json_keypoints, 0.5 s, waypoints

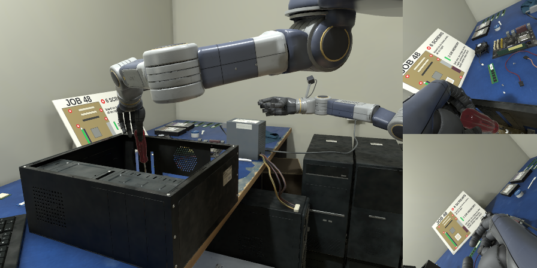R 595 -28 226, -12 99 -5, 99 12 1, 8, tips 18 31 106, 18 63 108, 7 44 74, -10 40 66, -21 39 60. L 523 473 183, 11 -8 -99, -98 17 -12, 23, tips 16 -29 124, 21 -68 125, 4 -66 125, -13 -62 121, -28 -65 109. Base. Camera -417 693 411, 88 -40 -24, -42 -91 -2
{"right": {"points": [609.0, -146.9, 231.9, 581.1, -29.5, 226.1, 608.8, -26.2, 226.4], "thumb": [17.7, 30.6, 106.0], "index": [18.0, 63.4, 108.1], "middle": [6.7, 43.7, 73.7], "ring": [-9.7, 40.2, 65.9], "little": [-21.2, 39.3, 59.6]}, "left": {"points": [510.6, 483.2, 301.8, 502.4, 477.0, 180.3, 544.3, 469.7, 185.4], "thumb": [15.6, -29.1, 124.1], "index": [20.9, -68.2, 124.8], "middle": [4.2, -65.6, 125.2], "ring": [-12.9, -62.2, 121.4], "little": [-27.9, -65.0, 108.9]}, "base": [0.0, 0.0, 0.000]}

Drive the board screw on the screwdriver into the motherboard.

{"right": {"points": [609.6, -147.0, 231.8, 581.7, -29.5, 226.2, 609.4, -26.3, 226.6], "thumb": [17.8, 30.0, 106.0], "index": [17.9, 63.4, 108.0], "middle": [6.7, 43.7, 73.9], "ring": [-9.7, 40.4, 65.8], "little": [-21.1, 39.5, 60.0]}, "left": {"points": [511.7, 484.7, 299.5, 517.4, 484.1, 178.8, 532.9, 461.0, 182.9], "thumb": [20.0, -66.1, 107.0], "index": [20.0, -42.1, 114.5], "middle": [5.0, -53.0, 120.3], "ring": [-12.9, -62.6, 121.4], "little": [-27.8, -65.6, 108.9]}, "base": [0.1, 0.1, 0.000]}
